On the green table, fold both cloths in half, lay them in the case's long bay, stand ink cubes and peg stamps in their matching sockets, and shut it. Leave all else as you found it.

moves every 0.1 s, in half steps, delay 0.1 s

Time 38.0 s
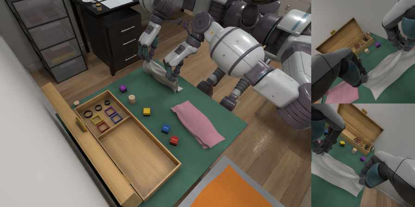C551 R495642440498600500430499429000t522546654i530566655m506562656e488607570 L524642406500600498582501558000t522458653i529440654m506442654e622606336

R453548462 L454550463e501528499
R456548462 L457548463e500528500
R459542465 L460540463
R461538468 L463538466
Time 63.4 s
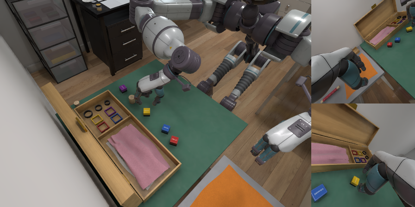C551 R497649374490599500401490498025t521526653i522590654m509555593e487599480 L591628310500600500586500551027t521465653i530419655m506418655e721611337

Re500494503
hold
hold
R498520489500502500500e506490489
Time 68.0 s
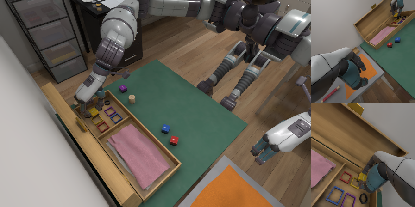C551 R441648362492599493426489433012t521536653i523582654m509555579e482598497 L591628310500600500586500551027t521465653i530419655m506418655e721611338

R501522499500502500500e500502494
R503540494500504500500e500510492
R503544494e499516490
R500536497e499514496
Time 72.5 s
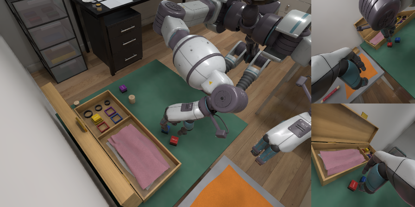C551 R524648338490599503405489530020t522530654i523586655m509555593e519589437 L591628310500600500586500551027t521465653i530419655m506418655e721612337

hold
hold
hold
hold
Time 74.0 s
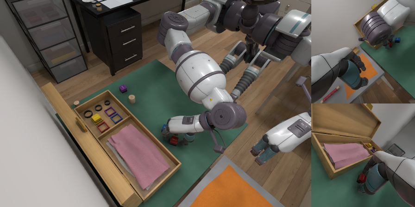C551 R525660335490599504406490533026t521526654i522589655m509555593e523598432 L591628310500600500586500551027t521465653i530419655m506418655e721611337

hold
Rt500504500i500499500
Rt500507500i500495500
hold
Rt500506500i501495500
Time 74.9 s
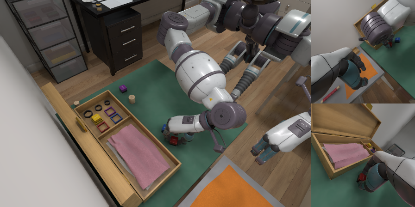C551 R525659335490599504406490533014t522535654i523583655m509555593e523598432 L591628310500600500586500551027t521465653i530419655m506418655e721611337

Rt501509498i501492498m500499496
Rt501512497i502489497
R500496500m500500496
R500472500t501512497i502489497m500500496e503478503
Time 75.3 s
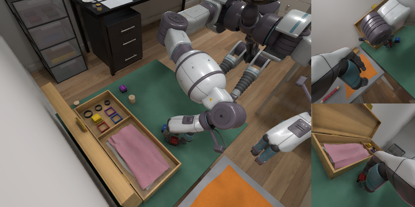C551 R525659335490599504406490533011t522536653i523582654m509554589e523598432 L591628310500600500586500551027t521465653i530419655m506418655e721611337

R499446501500498500500m500500496e504464502
R487426504500494500500m500500496e494454517
R470428506500488500500m500500496e485450525
R440452512500476500500e466438549
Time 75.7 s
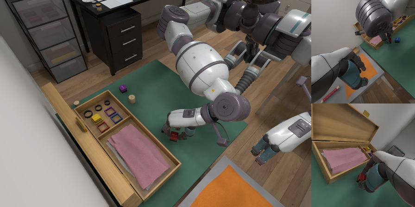C551 R524648335490599503405489530011t522536653i524581654m509554584e523592433 L591628310500600500586500551027t521465653i530419655m506418655e721611338

R416482519501466499500m500500496e447452566
R403498523501462499500e433476577
R403500523499462499500e431492579
R403502523499460499500m500501498e428506581
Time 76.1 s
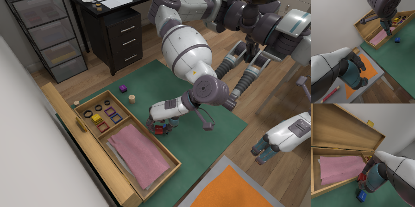C551 R507644339490599502401489507011t522536653i524581654m509554580e514582445 L591628310500600500586500551027t521465653i530419655m506418655e721611338

R403502523499460499500e433516583
R403504523499460499500e437516584
R403502523497460500500e444510583
R403500523497460500500
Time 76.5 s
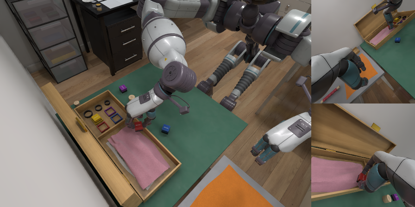C551 R487644343490600499403490479012t522536653i524581654m509555579e500584461 L591628310500600500586500551027t521465653i530419655m506418655e721611338

R403500523497460500500
R402502521499460499500
R403502523499462499500e465518568
R405502521497462500500
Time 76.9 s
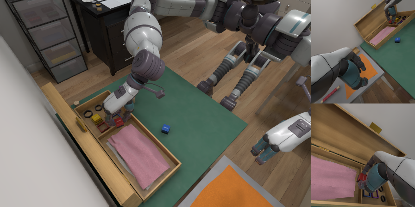C551 R467644347491600497412490453012t522536653i524581654m509555579e491588476 L591628310500600500586500551027t521465653i530419655m506418655e721611337

R412504520497464500500
R430516516497472500500
R456524509497482500500
R480522502
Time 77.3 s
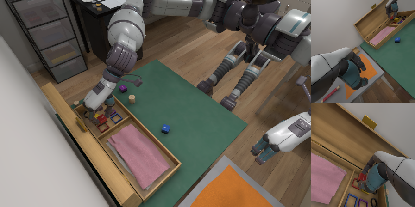C551 R451646351492599494425490435012t522536653i524581654m509555579e486592486 L591628310500600500586500551027t521465653i530419655m506418655e721611338

L501500499
hold
hold
R501520501500502500500
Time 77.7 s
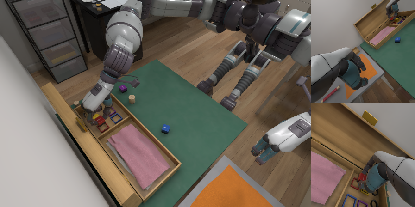C551 R450648351492599493426489433012t522536653i524581654m509555579e485594488 L591628310500600500586500551027t521465653i530419655m506418655e721611338

R501540501500504500500e499510499
R501544501
R501532499
R500524500
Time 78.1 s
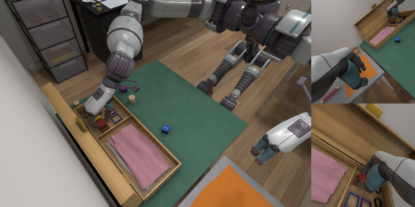C551 R450654352492599493425489435012t522536653i524581654m509555579e485596488 L591628310500600500586500551027t521465653i530419655m506418655e721611338

R500520500
R500512500
hold
hold
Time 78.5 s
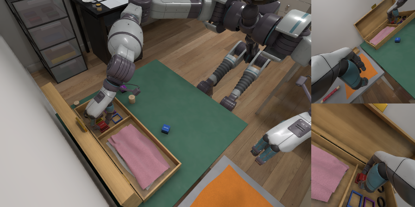C551 R450658351492599493425489435012t522536653i524581654m509555579e485599487 L591628310500600500586500551027t521465653i530419655m506418655e721611338

Rt503512497i501490498
Rt502509498i501492498
Rt500503499i500497499
Rt499500500i501500500
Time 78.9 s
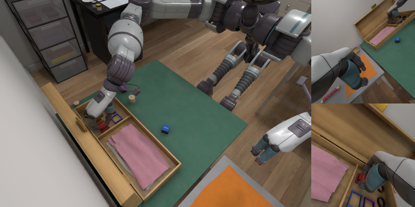C551 R450658351492599493425489435012t522536653i523582654m509555579e485599487 L591628310500600500586500551027t521465653i530419655m506418655e721611338

Rt499499500i500501500
Rt500499500
Rt500499500i500501500
Rt500498500i500502500
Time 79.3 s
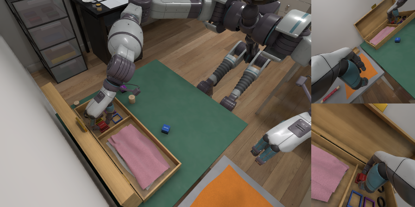C551 R450658352492599493425489435015t522534653i523583655m509555579e485599487 L591628310500600500586500551027t521465653i530419655m506418655e721611337

Rt500498500
hold
Rt500497500i499500500m500499505
R500496500t500498500m500498509
R500476500m500498509
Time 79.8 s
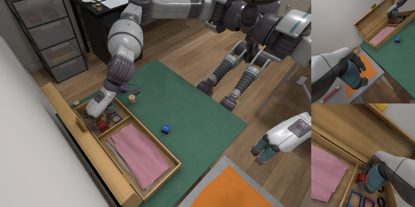C551 R450658352492599493425489435018t521532653i523585655m509555580e485599487 L591628310500600500586500551027t521465653i530419655m506418655e721611337

R501452504m500500508e503472503
R505438526501502499500m500500503
R513442554503502497500i500501500m500500503
R519468584504502496500m499501503
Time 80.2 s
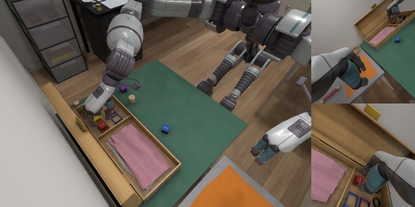C551 R451650353492599493425490435018t521531653i523585655m509553590e485594489 L591628310500600500586500551027t521465653i530419655m506418655e721611338

R521488604503502494500e482484600
R525502614503504494500e484486606
R526500615504504493500
R528500614506504495500
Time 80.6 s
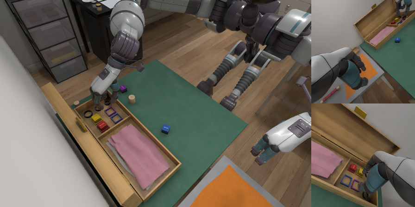C551 R455646373494600495423492437019t521531653i523586655m508554593e481591508 L591628310500600500586500551027t521465653i530419655m506418655e721611338

R526504615507504493500
R526504613507504493500e501500600 Le499500499
R524504607504504493500e506498594
R517514580503502494500
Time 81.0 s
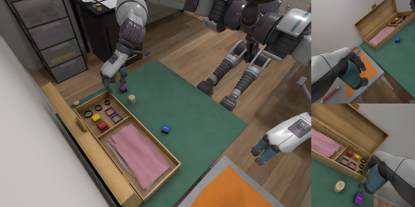C551 R461646396497600498421497438019t521531653i523586655m508554593e480591529 L591628310500600500586500551027t521465653i530419655m506418655e722610338

R511522550504500496500
R506522521504500496500
hold
hold
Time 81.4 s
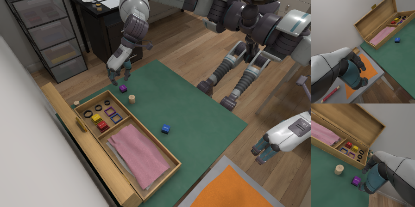C551 R464650408500600500421500439019t521531653i523586655m508554593e481593540 L591628310500600500586500551027t521465653i530419655m506418655e721611338

hold
hold
hold
R503522494500502500500t500496500i499503500
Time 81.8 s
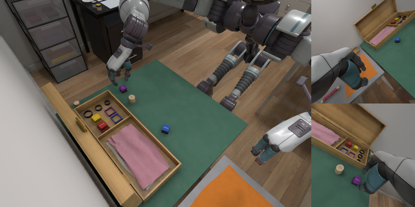C551 R464650408500600500421500439019t521531653i523586655m508554593e481593540 L591628310500600500586500551027t521465653i530419655m506418655e721611338

R507542490500504503500
R507552493t500496500
R503544497e497514494
R500526500e499506499
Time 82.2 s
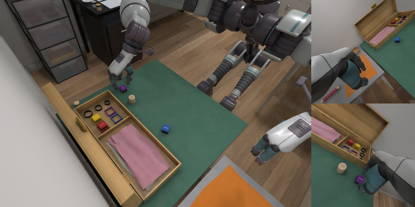C551 R465656407499600500420500441024t521527653i522589655m508555593e480596538 L591628310500600500586500551027t521465653i530419655m506418655e721611338

hold
hold
hold
hold
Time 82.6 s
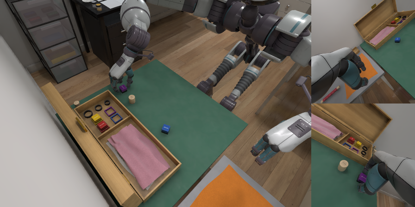C551 R465660407499600500419499441025t521526653i522589655m508555593e480597538 L591628310500600500586500551027t521465653i530419655m506418655e721611338

hold
Rt500504500i500497500
Rt500506500i500495500
hold
Rt500504500i500495500
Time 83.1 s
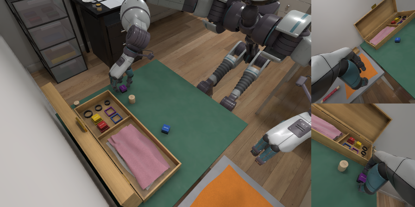C551 R465660407499600500419499441021t521529653i522587655m508554593e480597538 L591628310500600500586500551027t521465653i530419655m506418655e721611338

Rt500504500i501495500
Ri501495500
Rt500504500i501495500
Rt500501499i500497499
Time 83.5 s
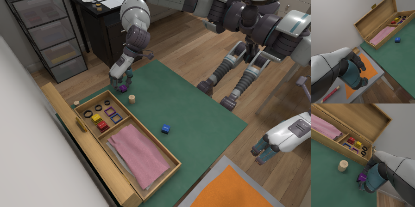C551 R465660407499600500419499441014t521534653i523582655m508554593e480597538 L591628310500600500586500551027t521465653i530419655m506418655e721611338

Rt501506498i501494498m500500498
R500502500t501510497i501490497m501499496
R500488500t501512497i501490497
R500464500t501511498m500500496
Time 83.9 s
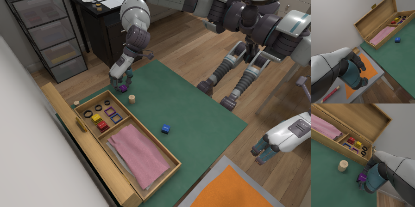C551 R465660407499600500419499441013t521534653i524580654m508554591e480597538 L591628310500600500586500551027t521465653i530419655m506418655e721611338

R499438496m500500496e504474499
R495426489m500500496e505468490
R488436464500498500500m500500496e502470468 Le500504500
R478466433501494499500e498484436
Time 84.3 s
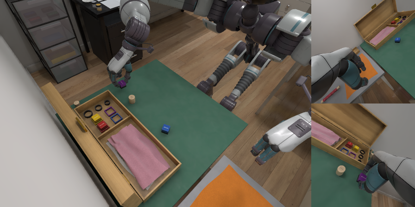C551 R465649406499600500419499441012t521535653i523580654m509554586e481592538 L591628310500600500586500551027t521465653i530419655m506418655e722610338

R469490406501492499500m500500496e497492415
R466500397500492500500e499496405
R468502401499492501500m500500497e503498410
R469502406499492501500m500501498
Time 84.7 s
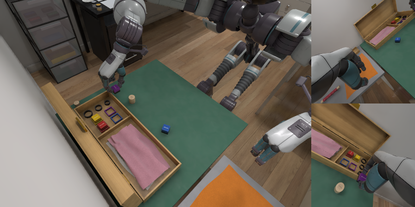C551 R459644389500600501422501437012t521535653i523580654m509554581e481590522 L591628310500600500586500551027t521465653i530419655m506418655e721611338

R474508423499492501500
R482522449
R489524474
hold
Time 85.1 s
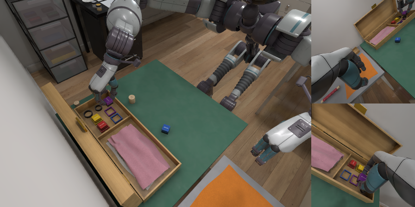C551 R454646374500600501426501433012t521535653i523580654m509555580e482591506 L591628310500600500586500551027t521465653i530419655m506418655e721611338

R500502500
hold
hold
R502520496
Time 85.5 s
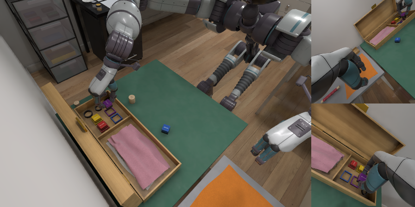C551 R454648373500600500426500433012t521535653i523580654m509555580e481593505 L591628310500600500586500551027t521465653i530419655m506418655e721611338

R504538493499502501500e499512493
R503544494e499512496
R501532499
R500526500
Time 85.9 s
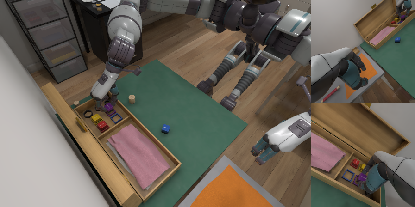C551 R454654371499600500425499434012t521535653i523580654m509555580e481594504 L591628310500600500586500551027t521465653i530419655m506418655e721611338

R500520500
R500512500
R500506500
hold
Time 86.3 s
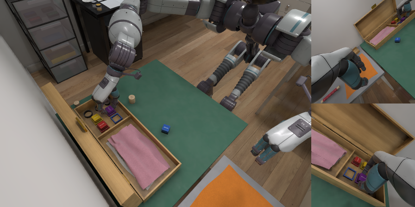C551 R454658372499600500425499434012t521535653i523580654m509555580e481596504 L591628310500600500586500551027t521465653i530419655m506418655e721611338

hold
R500500500501500499500t501508498i501492498m500501499
Rt500503500i500497500m500500499
Rt500499500i500501500m500499500
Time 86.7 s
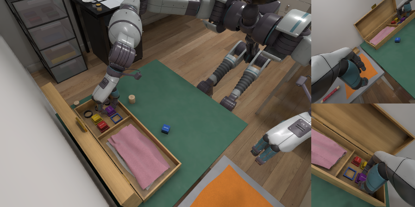C551 R454658372500600500425500434013t521535653i523580654m509556579e481596504 L591628310500600500586500551027t521465653i530419655m506418655e721611338

Rm500499501
Rt500499500
Rt500499500i500501500
Rt500498500i499502500
hold
Rt500498500i500501500m500500501
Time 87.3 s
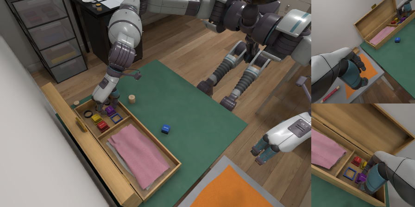C551 R454658372500600500425500434017t521532653i523584654m509555580e481596504 L591628310500600500586500551027t521465653i530419655m506418655e721611338

Rm500500504
R500496500
R500476500
R504454499
R519440493499496501500i500501500m500500503e504472496
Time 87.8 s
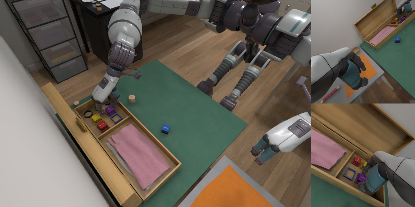C551 R454657372500600500425500434018t521531653i523584654m509555583e481596504 L591628310500600500586500551027t521465653i530419655m506418655e721611338

R541442486500492500500e507468496
R572464474500486500500e507474487
R593484464500480500500m500500503e508484479
R604504465501478499500i499501500e505500473
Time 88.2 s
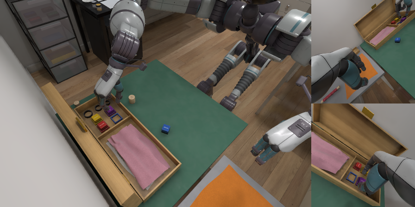C551 R462645369500600499429499430019t521531653i523585655m509555586e482590503 L591628310500600500586500551027t521465653i530419655m506418655e721611338

R604498462500478500500m500500503e506498472
R604506465500478500500m500500503e508498465
R604500462499476499500e509492466
R604502465500476497500m500500503e511494462
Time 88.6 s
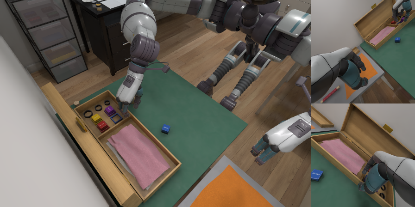C551 R484646361499600500441499420019t521531653i522586655m509554590e484589497 L591628310500600500586500551027t521465653i530419655m506418655e721611338

R604504465501478499500
R600498463500478500500
R594504466499480499500e513504458
R570514475499486499500e511504465
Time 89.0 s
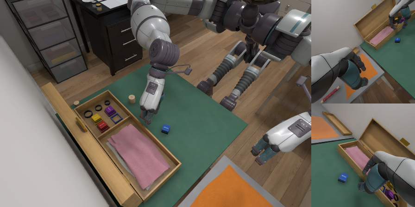C551 R505646354499600500455500411019t521531653i522586655m509554592e486589488 L591628310500600500586500551027t521465653i530419655m506418655e721611338

R541524486499490499500e505508482
R519520493
R504508499
hold
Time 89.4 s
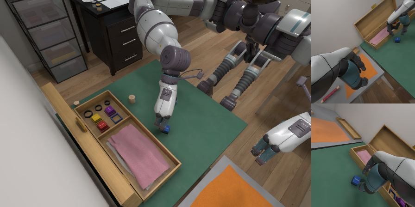C551 R515650350499600499462499408019t521531653i522586655m509554592e488590483 L591628310500600500586500551027t521465653i530419655m506418655e721611338

hold
R507520496501500499500t500497500i500502500
R513540493t500496500i499504500
R511552495
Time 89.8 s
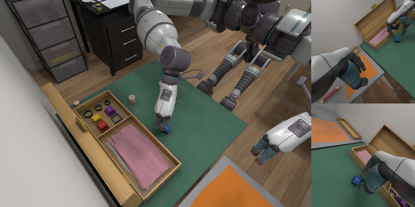C551 R516651349500600499462499408020t521530653i522586655m509554592e488591483 L591628310500600500586500551027t521465653i530419655m506418655e721611338

R503542497i500502500
R501526501
hold
hold
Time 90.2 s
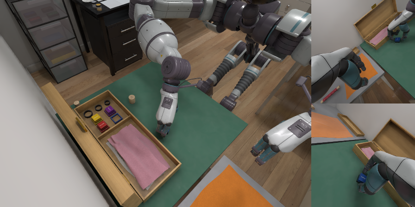C551 R517660349500600500462500408025t521527653i522590655m509554592e487596481 L591628310500600500586500551027t521465653i530419655m506418655e721611338

hold
Rt501502500i500499500
R499500499t500505500i500495500
hold
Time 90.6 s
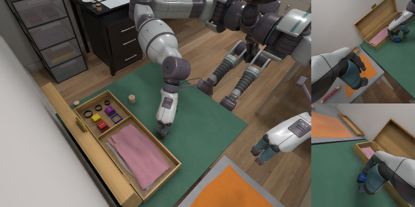C551 R517660349500600500462500408024t521528653i522589655m509554592e487596481 L591628310500600500586500551027t521465653i530419655m506418655e721611338

Rt500504500i500495500
Rt500504500i500495500
Ri500495500
Rt500504500i501495500
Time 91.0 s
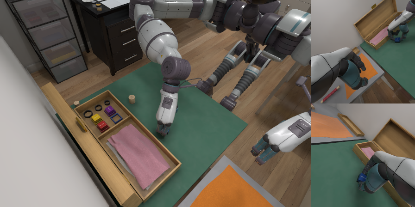C551 R517660349500600500462500408015t521533653i523583655m509554592e487596481 L591628310500600500586500551027t521465653i530419655m506418655e721611338

Rt500500499i500499500
Rt501504499i501495499m500500499
Rt501509498i501491498m500500496
R500496500t501511498i502489497e503488497
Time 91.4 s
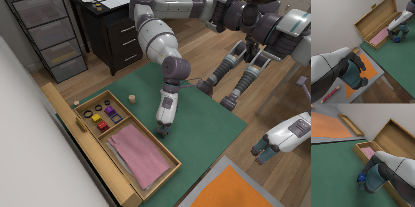C551 R517660349500600500462500408013t521534653i523581655m509554592e487596481 L591628310500600500586500551027t521465653i530419655m506418655e721611338

R500472500m500500496
R497444500t501512498i502488497m500500496
R483426505501504501500i501489497m500500496
R463426510501508501500t501512497m500500496e501464518
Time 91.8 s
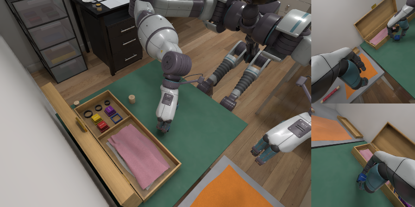C551 R517652349500600500461500408012t521535653i524580655m509554586e488592482 L591628310500600500586500551027t521465653i530419655m506418655e721611338

R429454518501516499500e496474525
R399484524501524499500m500500496e489492538
R385502529500528500500e488502536
R385502529500526500500m500500497e488506536
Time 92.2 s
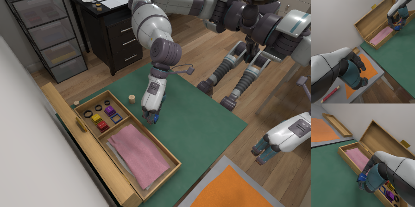C551 R501644353501600501450501414012t521535653i523580655m509555582e487587487 L591628310500600500586500551027t521465653i530419655m506418655e721611338

R386498528500526500500m500501498e491502531
R387502529500526500500e491508525
R389502528500526503500e492508521
R393504527500526503500e495502515
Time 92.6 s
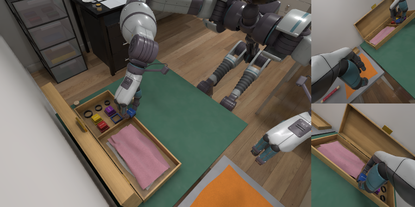C551 R478645359502600500435501424012t521535653i523580655m509555579e485589494 L591628310500600500586500551027t521465653i530419655m506418655e721611338

R420514520500520503500
R452524513500512503500
R480522505
hold
